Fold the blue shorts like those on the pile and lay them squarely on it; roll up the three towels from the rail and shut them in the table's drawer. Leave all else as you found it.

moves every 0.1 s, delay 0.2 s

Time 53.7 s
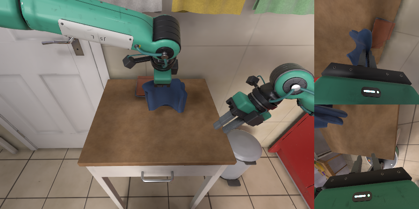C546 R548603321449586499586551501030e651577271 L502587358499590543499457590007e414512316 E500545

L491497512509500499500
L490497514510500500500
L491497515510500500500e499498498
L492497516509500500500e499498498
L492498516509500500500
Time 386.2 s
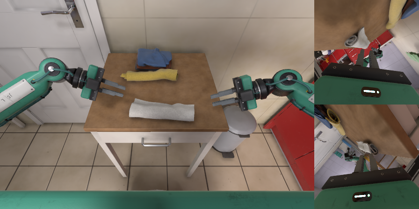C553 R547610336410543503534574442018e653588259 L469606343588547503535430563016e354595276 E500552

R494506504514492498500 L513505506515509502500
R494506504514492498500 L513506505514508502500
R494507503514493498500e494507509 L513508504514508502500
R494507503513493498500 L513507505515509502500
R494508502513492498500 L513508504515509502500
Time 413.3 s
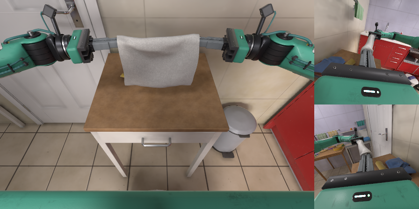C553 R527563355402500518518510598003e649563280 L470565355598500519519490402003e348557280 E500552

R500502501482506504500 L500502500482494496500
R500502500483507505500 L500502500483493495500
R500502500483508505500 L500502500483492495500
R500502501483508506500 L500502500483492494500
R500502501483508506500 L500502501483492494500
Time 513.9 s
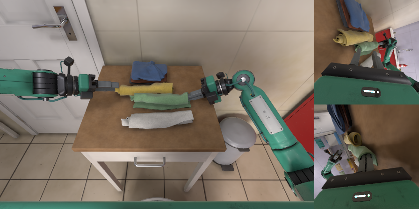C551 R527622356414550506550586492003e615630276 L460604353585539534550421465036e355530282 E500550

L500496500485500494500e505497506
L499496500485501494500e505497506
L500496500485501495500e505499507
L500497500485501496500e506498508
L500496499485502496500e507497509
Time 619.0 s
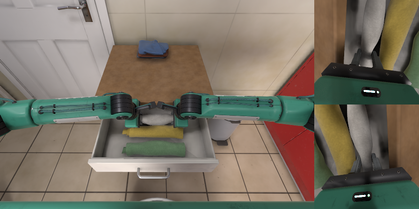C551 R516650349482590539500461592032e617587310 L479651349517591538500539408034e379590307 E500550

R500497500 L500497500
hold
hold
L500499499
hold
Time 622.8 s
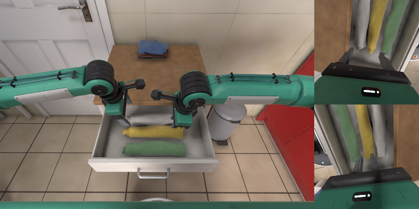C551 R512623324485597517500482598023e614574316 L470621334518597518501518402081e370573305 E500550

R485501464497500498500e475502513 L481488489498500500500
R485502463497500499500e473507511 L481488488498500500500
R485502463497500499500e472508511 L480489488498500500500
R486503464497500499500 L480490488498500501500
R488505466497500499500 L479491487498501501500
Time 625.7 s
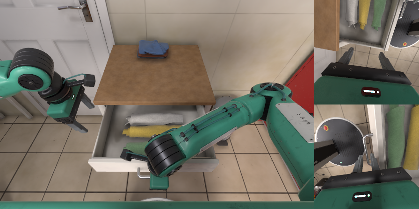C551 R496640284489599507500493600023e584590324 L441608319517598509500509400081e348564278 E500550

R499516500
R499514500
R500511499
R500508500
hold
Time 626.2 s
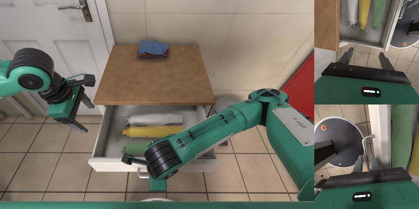C551 R496648284489599507500493600023e585595322 L441608319517598509500509400081e348564278 E500550

hold
hold
R501499499500500500485
hold
hold
hold
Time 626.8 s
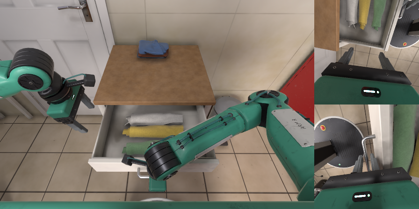C551 R495650285489599507500493600013e585596322 L441608319517598509500509400081e348564278 E500550

hold
R500499499500500500497
R500499499500501500506
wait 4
R500499500
R500499503501501500500
R500499507502501500500
R501499512503501500500
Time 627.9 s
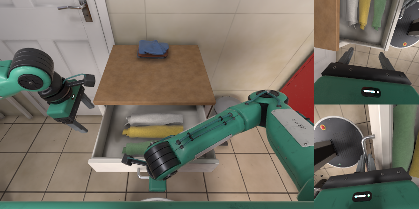C551 R495650285490599507499493600010e585595322 L441608319517598509500509400081e348564278 E500550

R501499517504501500500
R501499521504501500500
R501499524505501500500
R501499526505501500500
R501500527505501500500e506489502
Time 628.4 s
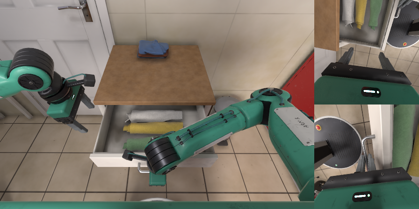C551 R495650292490599511499489599010e587593323 L441608319517598509500509400081e348565278 E500550

R501500527505501500500
R501500526506501500500
R501499526506501500500
R501499527505501500500
R501499527505501500500
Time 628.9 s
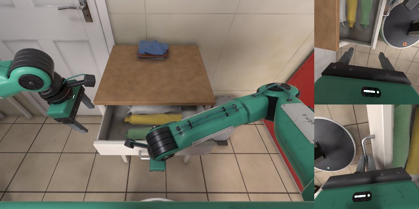C551 R495650304489598519499481598010e590588323 L441608319517598509500509400081e348565278 E500550

R501499526505501500500
R501499526506501500500
R501499527506501500500
R501499527505501500500
R501499527505501500500e502494501
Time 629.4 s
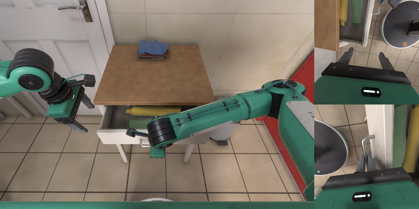C551 R495650316489596526499474597010e591586324 L441608319517598509500509400081e348565278 E500550

R501499526506501500500e502493502
R501499526506501500500e502495501
R501499526505501500500e502495501
R501499527505501500500
R501499526505501500500
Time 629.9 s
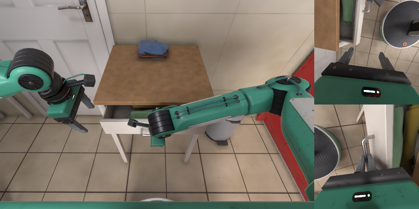C551 R495650330489593534499465594010e592583324 L441608319517598509500509400081e348565278 E500550

R501499525505501501500
R501499523505501501500
R501499519504501500500
R501499515504501500500
R501499511
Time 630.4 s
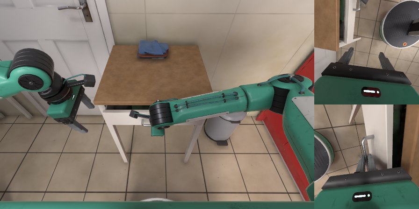C551 R495650341489591540499459591010e593582324 L441608319517598509500509400081e348565278 E500550

R501499507
hold
hold
hold
R501499503
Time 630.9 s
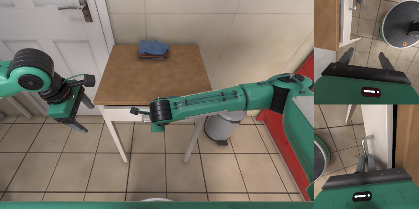C551 R495650345489590543499457590010e593581324 L441608319517598509500509400081e348565278 E500550

R501499505
R501499506
R501499505
R501499505
R501499505
R501499504
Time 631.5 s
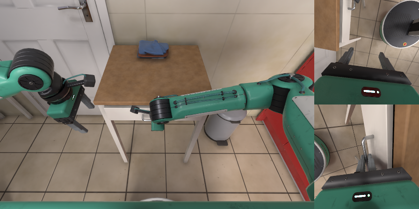C551 R495650347489590543499457590010e593581324 L441608319517598509500509400081e348565278 E500550

R501499504
R501499505
R501499505
R501499505
R501499504
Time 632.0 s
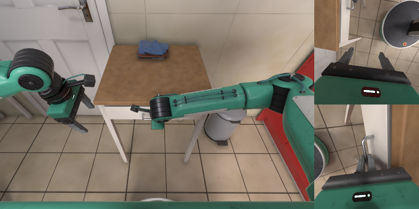C551 R495650348489590543499457590010e593581324 L441608319517598509500509400081e348565278 E500550

R501499504
R501499505
R501499505
R501499505
R501499506
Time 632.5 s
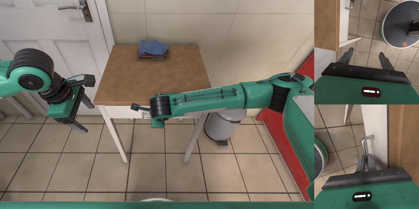C551 R495650350489590543499457590010e593581325 L441608319517598509500509400081e348565278 E500550

R501499500500500500500
R501499500501501500500
hold
hold
hold
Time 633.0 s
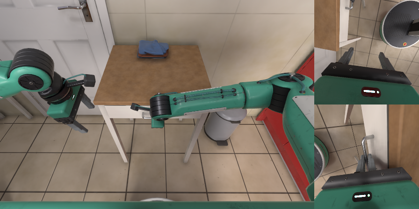C551 R495650350489590543499457590010e593581324 L441608319517598508500509400081e348565278 E500550

hold
R501499500501501500513
hold
hold
hold
hold
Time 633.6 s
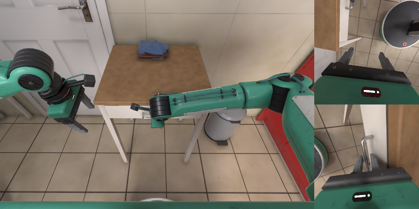C551 R495650350490589544500456590023e592581324 L441608319517598509500509400081e348565277 E500550

R501499499
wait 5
R502499499
hold
hold
hold
R501496498
R501492496
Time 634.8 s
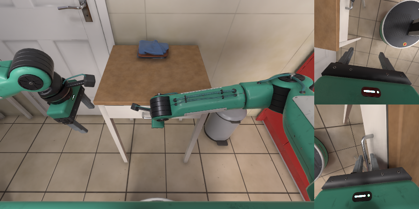C551 R496650350490589544500456590023e593581324 L441608319517598509500509400081e348565277 E500550

R502487493
R502484491
R502482491
R502483492
R502486493
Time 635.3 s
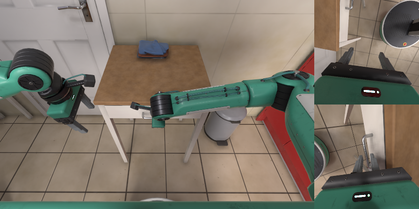C551 R496644347490589544500456590023e594579324 L441608319517598509500509400081e348565277 E500550

R502490495
R502494497
hold
R501499499
hold
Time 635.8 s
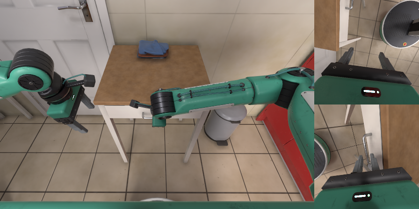C551 R497639345490589544500456590023e595576325 L441608319517598509500509400081e348565277 E500550

R501499498500500500540
R502497496500500501540
R504493493499500501540
R508487488497500501540
R512482483495500501540
R517477478494500501522e518484495
R521474475493499501500
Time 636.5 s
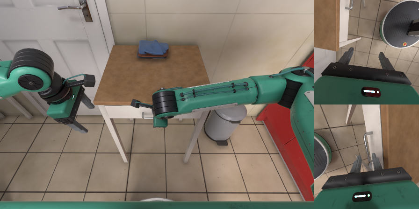C551 R499636341489591541500459591055e599574324 L441608319517598509500509400081e348565277 E500550

R525474477493499501500
R529475480493500501500
R533477481493500501500
R535477482493500501500
R537478483493500501500
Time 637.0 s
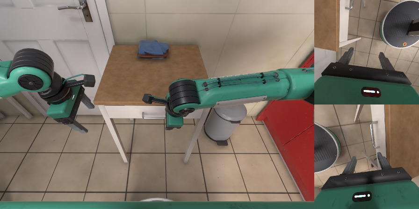C551 R510624331487594531500469595066e610567319 L441608319517598509500509400081e348565277 E500550

R539480484494499501500
R542481486494499501500
R545483487494500501500
R546485489494500501500
R545487491494500501500e537492454
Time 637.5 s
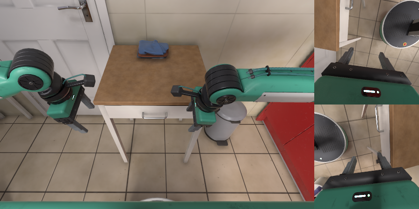C551 R529613323485597520500480598066e631561304 L441608319517598509500509400081e348565278 E500550

R541489494495500501500e531493457
R534492497496500501500e522496465
R524495498497500500500
R515497499498500500500
R506499499
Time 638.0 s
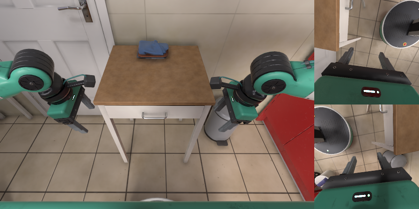C551 R551607319482598511500489599066e648558282 L441608319517598509500509400081e347565278 E500550

R502499500
hold
hold
hold
hold
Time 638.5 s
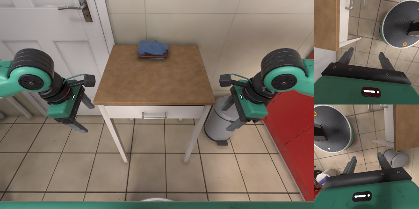C551 R555607319482598509500491600066e650558278 L441608319517598509500509400081e347565278 E500550

hold
R499500499
hold
hold
hold
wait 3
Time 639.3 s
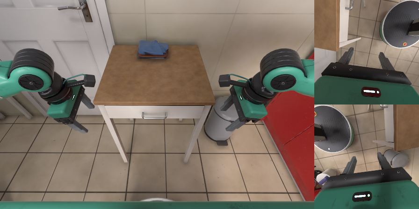C551 R555607319482598509500491600066e650558278 L441608319517598509500509400081e347565278 E500550

hold
hold
hold
hold
hold
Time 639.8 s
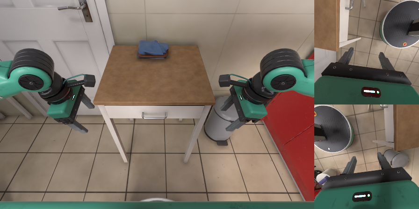C551 R555607319482598509500491600066e650558278 L441608319517598509500509400081e347565278 E500550

done
